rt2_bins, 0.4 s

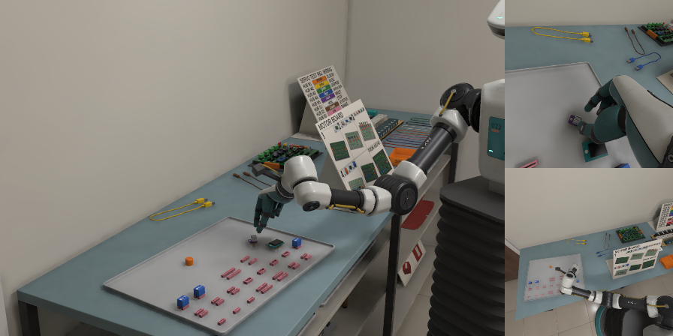R 620 -333 57, 33 -11 -94, -32 -95 0, 9, tips 15 30 125, 15 64 125, 6 44 74, -10 40 66, -21 39 60. Base. Camera 1424 950 722, -50 -81 -31, -85 52 0

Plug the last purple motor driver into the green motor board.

0 129 127 128 128 128 128 233 128 128 128 128 128 128 128 128 128 128 128 128 128 128 128 128 128 128
